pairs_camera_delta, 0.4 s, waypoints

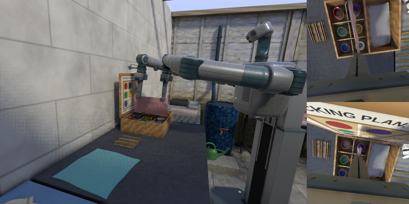R -104 -43 1109, -11 97 21, 29 -17 94, 2. L 70 -26 1061, -11 97 20, 30 -16 94, 2. Base. Camera 409, 4 -98 -19

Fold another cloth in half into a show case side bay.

R: position x=+0 y=+0 z=-1 rotation rx=+0.1 ry=+0.0 rz=+0.1 grip=-2 | L: position x=+0 y=+0 z=-1 rotation rx=+0.1 ry=+0.0 rz=-0.1 grip=-2 | base forward=-21 left=-79 turn_left=+0.1
